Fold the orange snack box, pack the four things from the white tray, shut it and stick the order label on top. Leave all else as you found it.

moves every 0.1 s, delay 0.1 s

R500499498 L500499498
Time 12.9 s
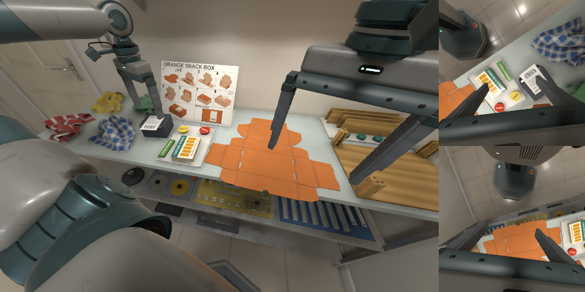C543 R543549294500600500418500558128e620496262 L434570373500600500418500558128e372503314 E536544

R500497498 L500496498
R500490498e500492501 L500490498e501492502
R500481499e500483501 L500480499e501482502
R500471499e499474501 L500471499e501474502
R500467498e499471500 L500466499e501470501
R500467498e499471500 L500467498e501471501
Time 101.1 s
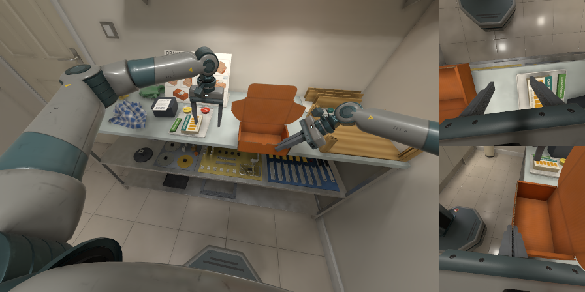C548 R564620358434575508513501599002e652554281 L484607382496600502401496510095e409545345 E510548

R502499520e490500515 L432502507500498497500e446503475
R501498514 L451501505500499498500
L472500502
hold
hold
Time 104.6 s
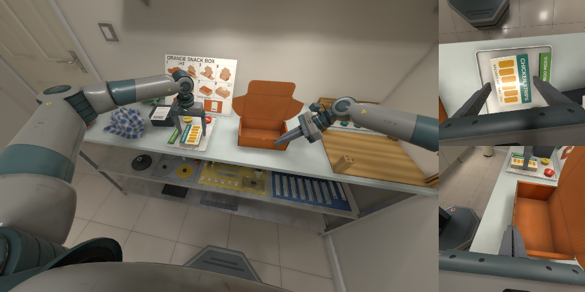C548 R565620365434575509513500599002e649554285 L466626386500600502401500512114e394555339 E510548

hold
hold
L500499499500500500460
L500499499500500500460
L500499499500500500460
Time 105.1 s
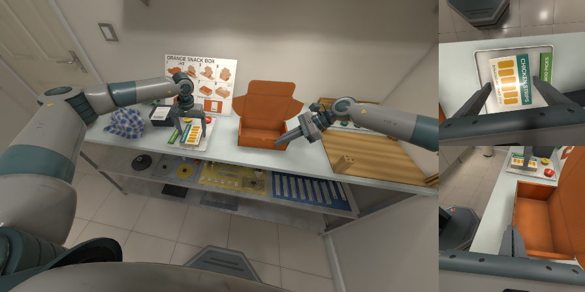C548 R565620365434575509513500599002e649554285 L466628386500600503401500512100e394556338 E510548

L500499499500500500490
L500497499500500500490
L500488499500500500490
L500476499
L500466499
L500464499
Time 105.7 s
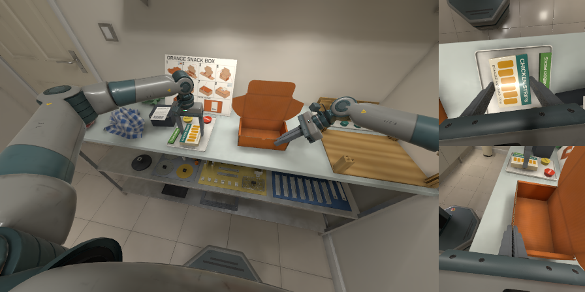C548 R565620365434575509513500599002e649554285 L466625386500600503401500512093e394555338 E510548

L500472499
L500484499
hold
hold
hold
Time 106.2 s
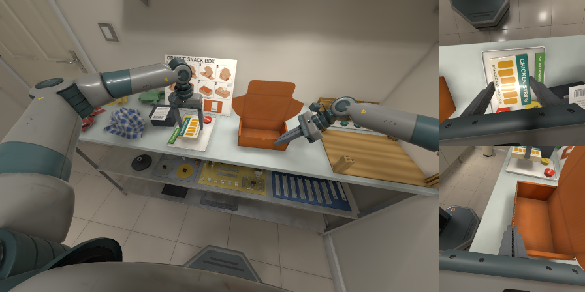C548 R565620365434575509513500599002e649554285 L466616386500600502401500512093e394550339 E510548

L513487499500492499500
L526476498500485499500
L535472497500479499500
L536476497500476500500
L535483497500475500500e530490512
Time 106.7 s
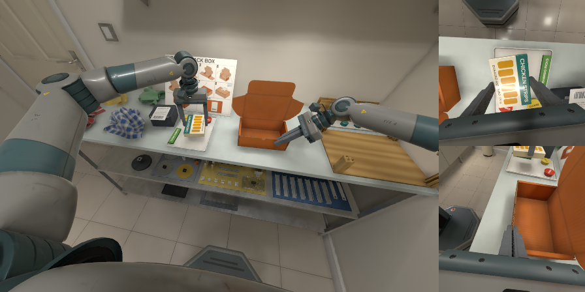C548 R565620365434575509513500599002e649554285 L474610386500600502400501496093e399548341 E510548

L534489497500475499500e529493511
L533493497500475499500e529495510
L531496497500476499500e528497509
L530497497500476499500
L530497497500476499500
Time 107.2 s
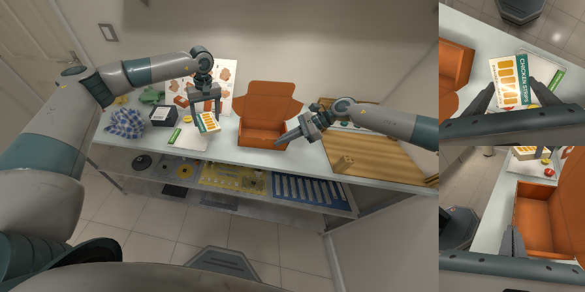C548 R565620365434575509513500599002e649553285 L487606385500600502407501462093e410545345 E510548

L529497497500475499500
L529498497500475499500
L529498498501475499500
L528498498501475499500
L529498497500475499500
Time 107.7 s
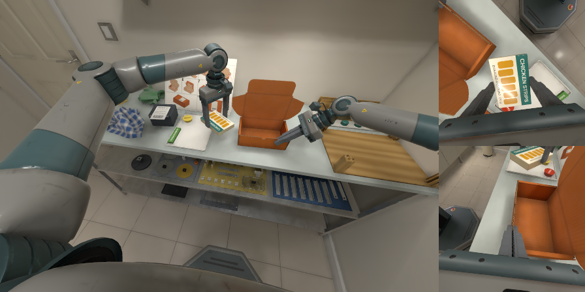C548 R565619365434575509513500599002e649553285 L499605385500600502426502433093e420543348 E510548

L528498497500475499500
L529498497500476499500
L529498497500476499500
L529497498500475499500
L530497497500475499500
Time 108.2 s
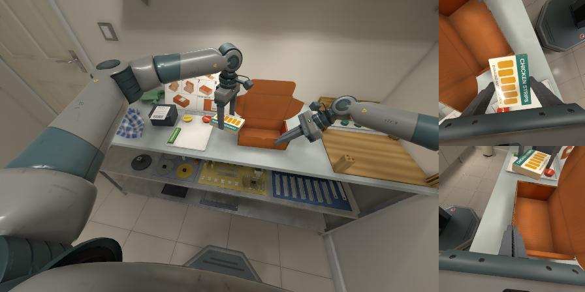C548 R565619365434575509513500599002e649553285 L510605384500600502453502412093e430543350 E510548

L533498497501475499500
L537498497501477499500
L541499497500482499500
L546499497500488500500
L554499497500493500500
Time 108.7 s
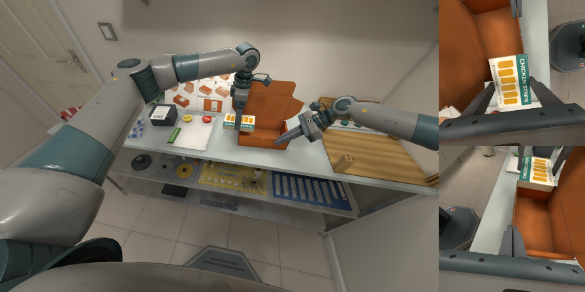C548 R565619365434575509513500599002e649553285 L525604383500600502482502402093e443543351 E510548

L560500497
L559506498
L551514499
L534528502
L518538504
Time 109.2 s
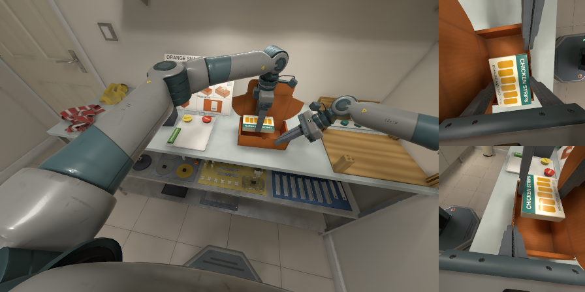C548 R565619365434575509513500599002e649553285 L546607383500600502487502401093e466543348 E510548

L507543504
L501541503
L500536501
L500529500
L499520499
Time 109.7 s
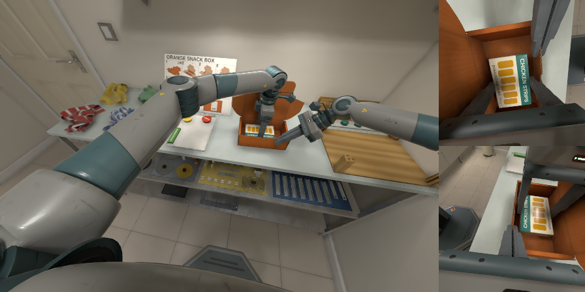C548 R565619365434575509513500599002e649553285 L550623385500600502487502401093e472552347 E510548

hold
hold
hold
L499501500500500499510
L499501500500500499506
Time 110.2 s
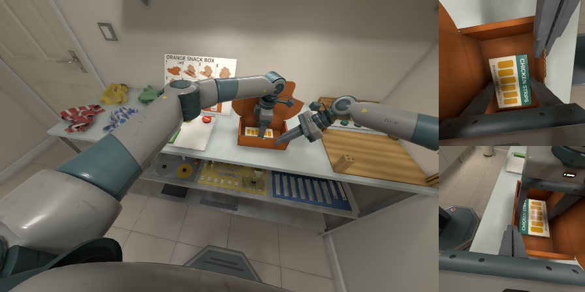C548 R565619365434575509513500599002e649553286 L550626385499600502486502401093e473555346 E510548

hold
hold
L499495499
L499476498
L498454498
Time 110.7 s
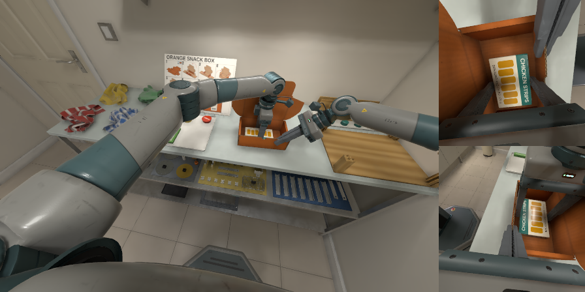C548 R565619365434575509513500599002e649553285 L550626385500600502486502401099e473555346 E510548

L494439497
L487438497
L470454499501500500500
L451472501
L435488503
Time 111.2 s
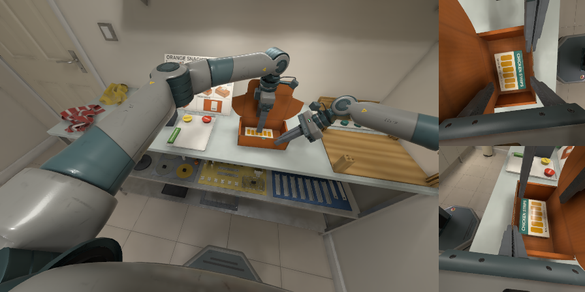C548 R564619365434575509513500599002e648553286 L545606385500600503486503401099e468544348 E510548

L428495503501500500500
L426498503
L426499503501500500497
L428500509
L432501517500500500494
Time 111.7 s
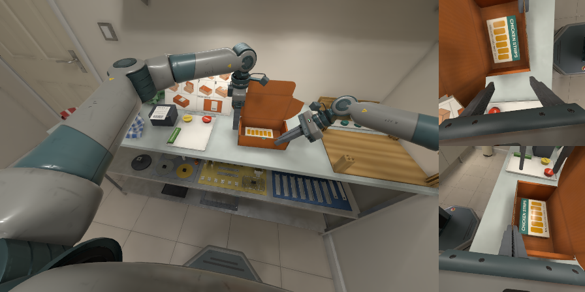C548 R565619365434575509513500599002e649553285 L517604386501600505486505401096e441542351 E510548

L441502532500500500500
L449503545500500500493
L454504555501500500500
L456505560501500500494
L457505561
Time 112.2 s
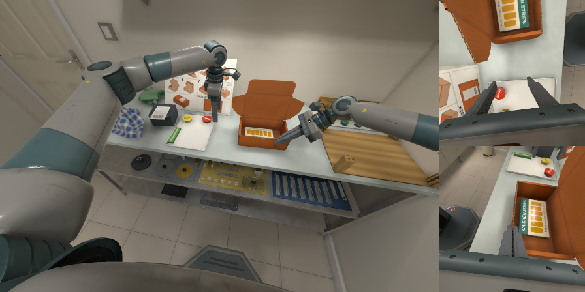C548 R565619365434575509513500599002e649553285 L495606401501600505486506401077e425544349 E510548

L459505558
L470503542
L483501523502500501500
hold
hold
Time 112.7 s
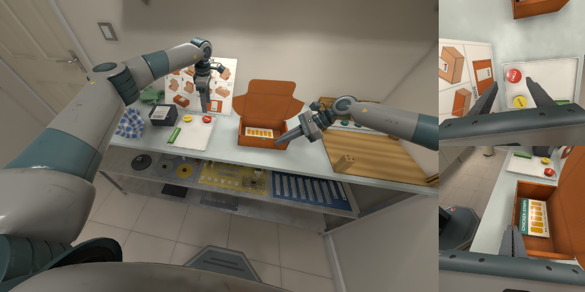C548 R565619365434575509513500599002e649553285 L483607419501600506486506401077e427545349 E510548

hold
hold
Re497497504 L499518498
L498535497
L497546496500499499500
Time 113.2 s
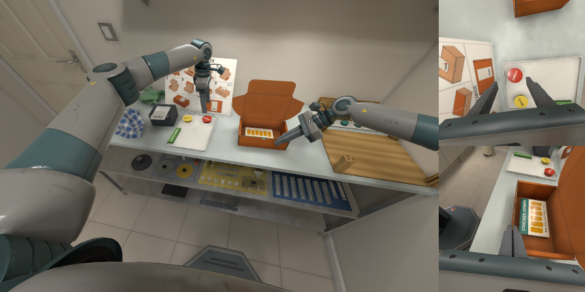C548 R565620365434575509513500599002e649554285 L483610419500600507486507401077e427545349 E510548

L498545497
L498538498
L499531498501500500500
L500520498
L500510498
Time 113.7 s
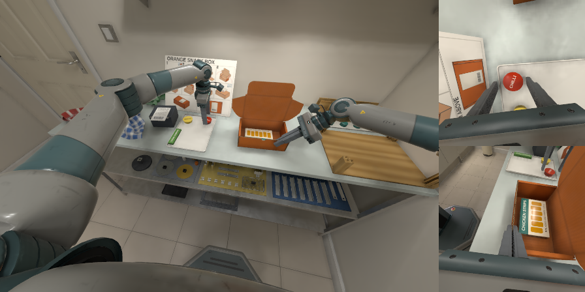C548 R565621365434575509513500599002e649554285 L482628418501600507487507401077e425555349 E510548

hold
hold
L499499499500500500460
L499499499500500500460
L500499499500500500460
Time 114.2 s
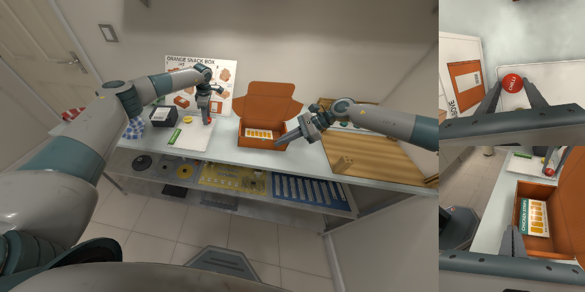C548 R565621365434575509513500599002e649554286 L482629418501600508487508401055e425556349 E510548

L500499499500500500490
L500497499500500500490
L500487499500500500490
L499476499
L499467499
L499465499
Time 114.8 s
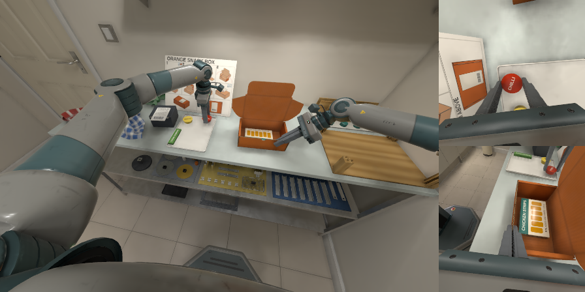C548 R565621365434575509513500599002e649554286 L482625418501600508487508401054e425555349 E510548

L500473499
hold
hold
hold
hold
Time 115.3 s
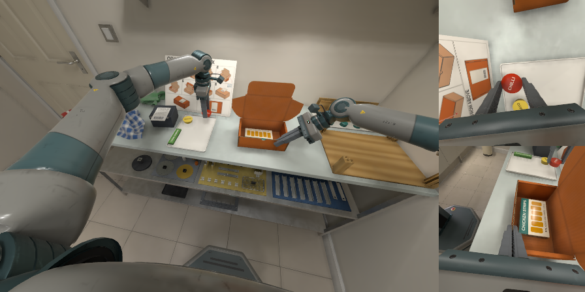C548 R565621365434575509513500599002e649554286 L482617418501600507487507401054e425550349 E510548

L514484492
L529471483
L540467469501500499500
L542473457501500500500
L540484447
L539491442501500499500
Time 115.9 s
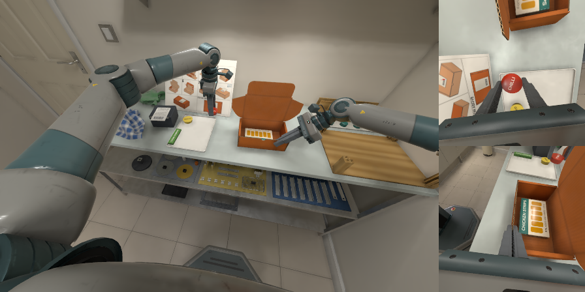C548 R565621365434575509513500599002e649554286 L493609411501600509487509401054e427546349 E510548

L540495440
L542497442501500499500
L549497455
L558498471501500500500
L566498486501500500500
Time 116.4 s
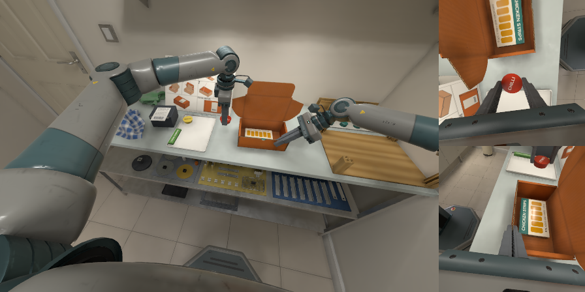C548 R565621365434575509513500599002e649554286 L510607390501599511487511401054e430544350 E510548

L571498494502500499500
L573498498502500499500
L573499498
L573500498
L570503498
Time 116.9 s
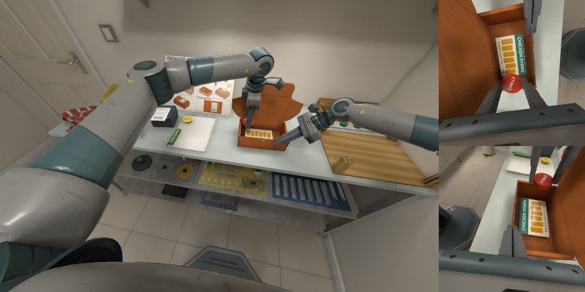C548 R565621365434575509513500599002e649554286 L537606386501599512487512401054e456544350 E510548

L557513500
L540524502
L522533504
L509537505
L502535503
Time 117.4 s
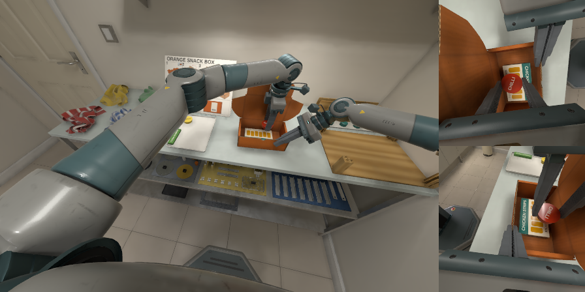C548 R564621365434575509513500599002e648554286 L558613387501599512487512402054e479547345 E510548

L500531501
L499521500
hold
hold
hold
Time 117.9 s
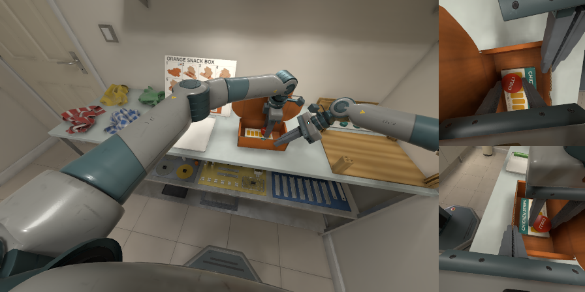C548 R565621365434575509513500599002e648553286 L560624388502599512487513402054e481553344 E510548

L499500499500500500510
L499500499500500500506
L499496499
L499476498
L496455497
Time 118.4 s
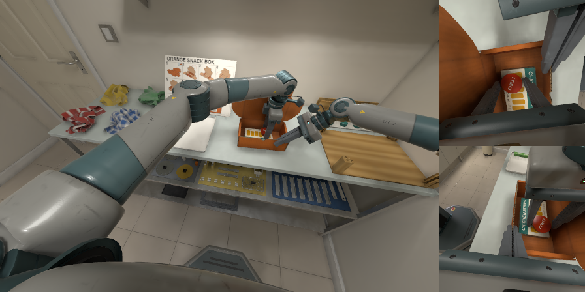C548 R565621365434575509513500599002e648553286 L560624388502599512487512402064e481553344 E510548

L486447498
L472453499499500500500
L454469501498500500500
L439484503497500501500
L429494504497500501500
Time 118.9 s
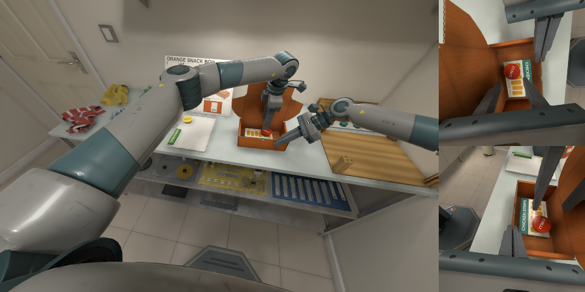C548 R565621365434575509513500599002e648553286 L553608388502599512487512402060e472544347 E510548

L425498503497500501500
L424499503497500500500
L424500503496500500500
L424500505496500501500
L425500507496500501503
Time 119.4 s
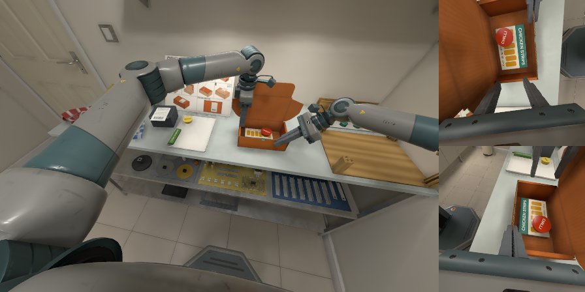C548 R565621365434575509513500599002e649553286 L525606389502600509487509401060e445544351 E510548

L427501515
L430502523499500500503
L432502530
L433502534500500500504
L434502536
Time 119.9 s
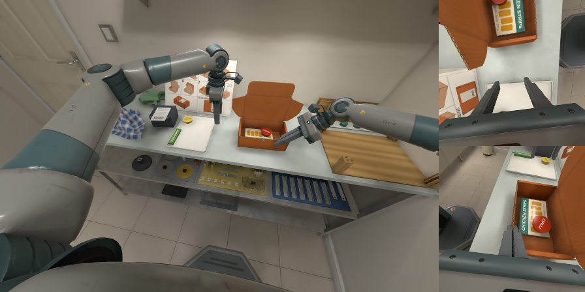C548 R565621365434575509513500599002e649554286 L497607396502600506487506401066e422545349 E510548

L434503536501500501503
L434503536
L434503536501499501503
L434503536501499500500
L438502534
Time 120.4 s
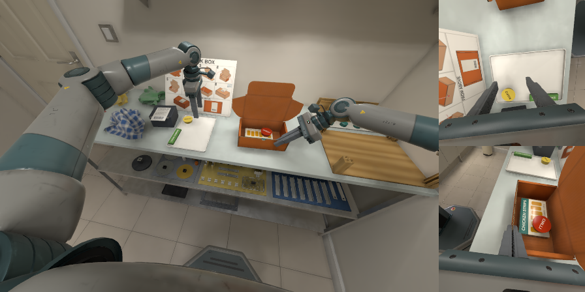C548 R565621365435575509513500599002e649554286 L470608410501600506487506401076e410546345 E510548

L455501525
L474500513
hold
hold
L499499499501500501500
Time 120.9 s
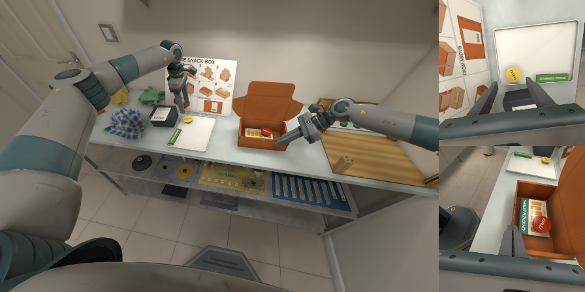C548 R565621365435575509513500599002e649554286 L454609419502600507488507401076e405547344 E510548

hold
hold
hold
L501518499
L502535499500501500500
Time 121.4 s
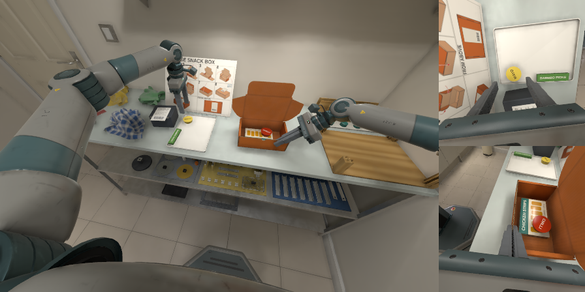C548 R565621365435575509513500599002e649554286 L454609420501600507487508401076e405547344 E510548

L503546498
L502543499
L502537499
L501530499
L501520499
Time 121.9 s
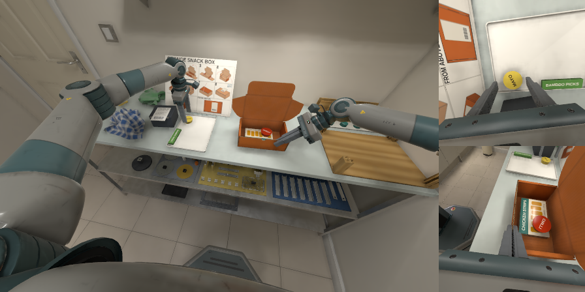C548 R565621365435575509513500599002e649553286 L454625419501600507487507401076e406554344 E510548

L500510499
hold
hold
hold
L500499499500500500460
L500499499500500500460
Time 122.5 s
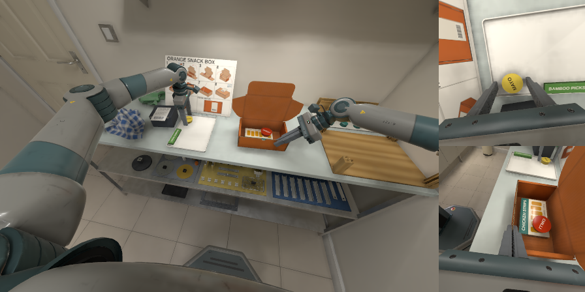C548 R565621365435575509513500599002e649553286 L455629420501600507487507401076e406557344 E510548

L500499499500500500460
L500499499500500500490
L500492499500500500490
L500481499500500500490
L500470499
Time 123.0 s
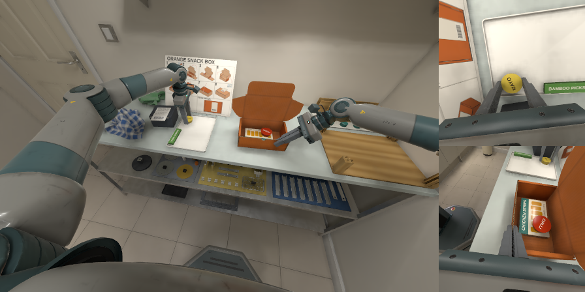C548 R565621365435575509513500599002e649553286 L455629419501600507487507401054e406557344 E510548

L500464499
L500469499
L500479499
hold
hold
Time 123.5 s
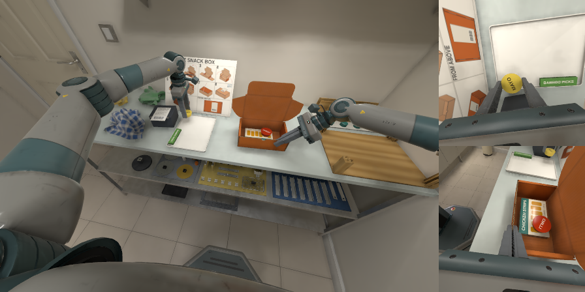C548 R565621365435575509513500599002e649554286 L455618420501600507487507401054e406551344 E510548

hold
hold
L516484493
L533471486
L549467476501500500500
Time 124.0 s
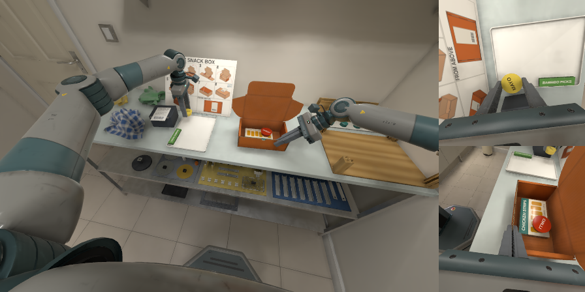C548 R565621365435575509513500599002e649553286 L457616419501600507487507401054e406551344 E510548

L555473469501500500500e518486506
L558483464e518490505
L560491460501500499500
L562496459501500499500
L563497460
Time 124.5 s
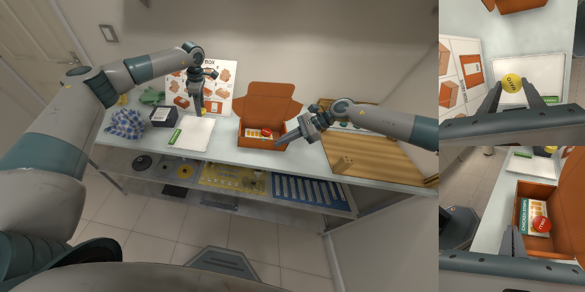C548 R565622365435575509513500599002e649554286 L479608407501600509487509401054e412546346 E510548

L565497463501500500500
L566497465502500500500
L567497468
L568497471502500499500
L569498478
